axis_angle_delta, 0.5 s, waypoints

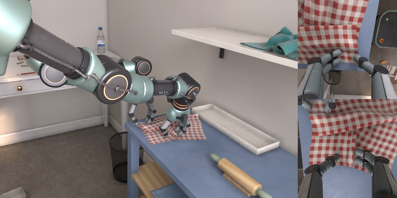R 634 -7 20, 7 34 -94, 100 -3 7, 38, tips 0 -28 145, 12 27 147, -12 27 147. L 571 128 17, 2 -7 -100, -100 -1 -2, 31, tips 0 24 145, 12 -23 147, -12 -24 146. Base. Camera 121 -727 529, 45 80 -39, 88 -47 3

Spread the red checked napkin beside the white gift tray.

right position: -0.6 0.0 -0.1; rotation: 0.04 -0.95 -0.32 1.3; gripper: 2.1; thumb: 0.0 0.9 0.0; index: 0.0 -0.9 0.0; middle: 0.0 -0.9 0.0
left position: 0.0 0.0 -0.3; rotation: -0.56 0.79 -0.25 0.1; gripper: 3.3; thumb: 0.0 0.1 0.0; index: 0.0 0.0 0.0; middle: 0.0 -0.1 0.1
